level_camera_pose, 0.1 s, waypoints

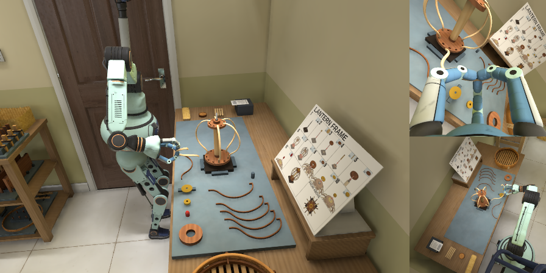R -137 633 942, 90 37 25, 34 -19 -92, 5, tips 0 -10 131, 8 2 131, -12 6 133. Base. Camera 851, -2 52 86, 100 5 0
R466658485590537525534481408005t500500500i500500500m500500500 B500500500

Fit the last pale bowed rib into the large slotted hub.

R470651491584546528547462421000t500504497i493498495m512494492
